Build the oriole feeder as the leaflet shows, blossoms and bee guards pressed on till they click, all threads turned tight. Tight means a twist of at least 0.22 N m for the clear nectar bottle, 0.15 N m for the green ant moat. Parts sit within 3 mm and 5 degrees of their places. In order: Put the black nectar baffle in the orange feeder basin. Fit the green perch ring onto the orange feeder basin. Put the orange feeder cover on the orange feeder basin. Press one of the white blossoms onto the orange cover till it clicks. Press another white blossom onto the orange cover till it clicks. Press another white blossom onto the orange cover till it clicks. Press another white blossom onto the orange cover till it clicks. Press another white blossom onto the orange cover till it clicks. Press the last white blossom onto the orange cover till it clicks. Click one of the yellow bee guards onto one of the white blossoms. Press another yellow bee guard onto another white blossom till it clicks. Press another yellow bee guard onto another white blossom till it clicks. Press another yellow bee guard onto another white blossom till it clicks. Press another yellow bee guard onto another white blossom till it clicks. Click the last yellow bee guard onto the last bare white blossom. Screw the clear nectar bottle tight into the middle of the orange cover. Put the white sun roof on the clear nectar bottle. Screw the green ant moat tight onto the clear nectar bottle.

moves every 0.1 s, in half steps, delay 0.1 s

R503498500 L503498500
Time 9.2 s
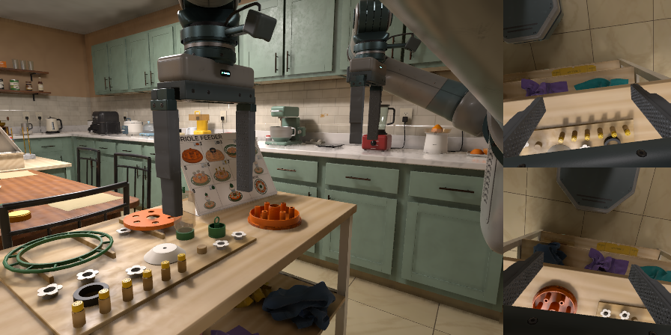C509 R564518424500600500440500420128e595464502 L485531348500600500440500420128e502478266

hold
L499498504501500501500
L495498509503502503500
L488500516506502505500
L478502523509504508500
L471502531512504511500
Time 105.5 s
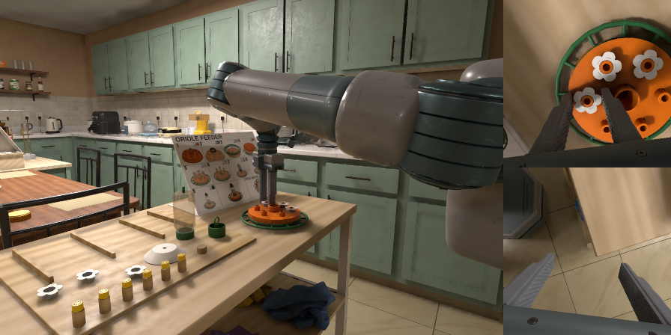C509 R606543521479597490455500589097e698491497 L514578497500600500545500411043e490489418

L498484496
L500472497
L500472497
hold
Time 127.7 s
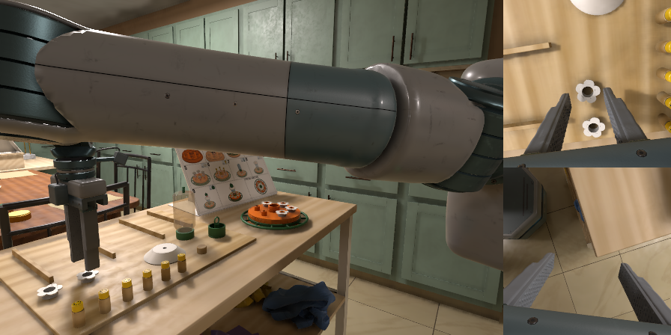C509 R606543521479597490455500589097e698491497 L415576392500600500579500439049e451495315

L504496501
hold
L503498500
hold
hold
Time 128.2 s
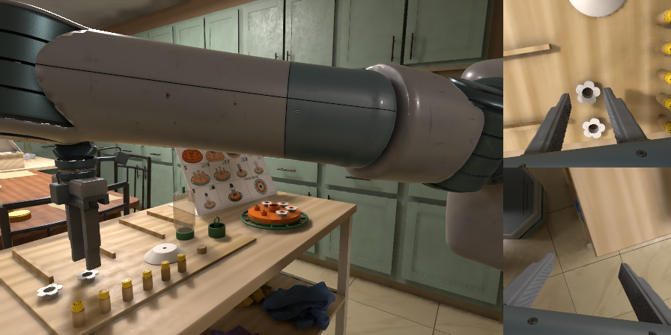C509 R606543521479597490455500589097e698491497 L416576392500600500579500439049e451495315

L501506499
L501516499
L503530497500502500500
L503538497
L503534497
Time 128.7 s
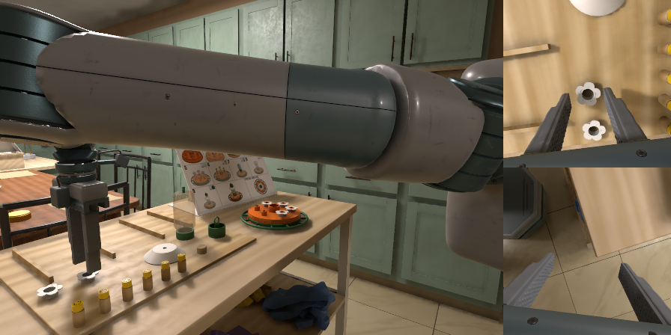C509 R606543521479597490455500589097e698491497 L416578392500600500579500438049e450496315

L501524499500502500500
hold
L503504500
hold
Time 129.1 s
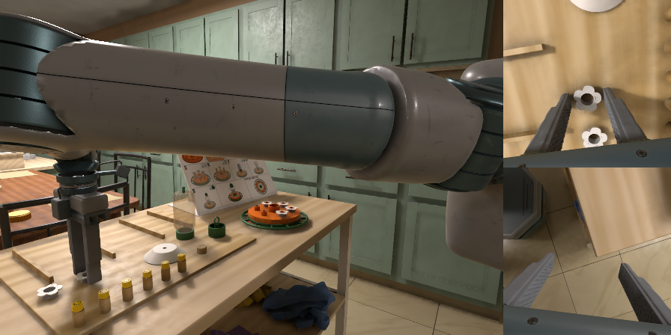C509 R606543521479597490455500589097e698491497 L416583392500600500578500438049e450497316

L503498500500500500477
hold
L501498499
hold
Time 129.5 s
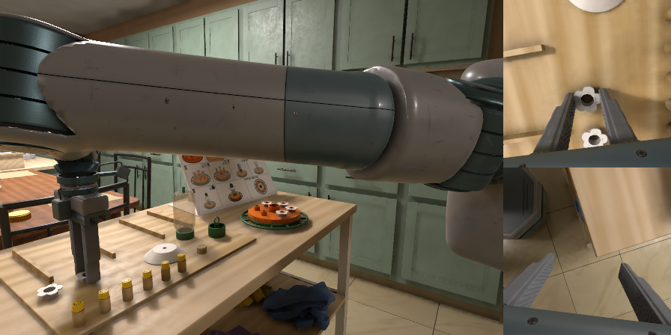C509 R606543521479597490455500589097e698491497 L416584392500600500578500437036e450497316

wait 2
L501492499
L501486499
L504472501
L510460504
L522448512500502500500
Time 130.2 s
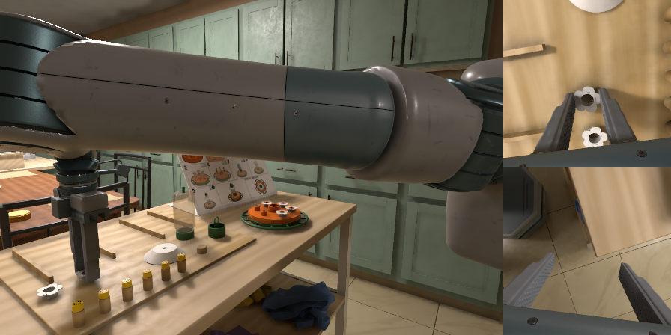C509 R606543521479597490455500589097e698491497 L416582392500600500578500437036e450497316

L536438520500504500500e502472510
L558434535500508500500
L577432547500510500500
L594434557500512500500
